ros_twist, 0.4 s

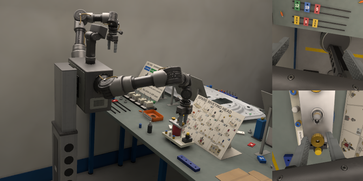R 545 -385 144, 0 0 -100, 96 27 0, 35. L 389 419 462, 0 0 -100, 0 -100 0, 110. Base. Camera -649 -1840 961, 47 82 -32, 88 -47 7

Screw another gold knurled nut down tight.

right_twist: {linear: {x: 0.000, y: -0.002, z: 0.000}, angular: {x: 0.00, y: 0.00, z: 0.12}}
right_gripper: {position: 0.018}
left_twist: {linear: {x: 0.000, y: 0.000, z: 0.000}, angular: {x: 0.00, y: 0.00, z: 0.00}}
left_gripper: {position: 0.110}
cmd_vel: {linear: {x: 0.000, y: 0.000}, angular: {z: 0.000}}
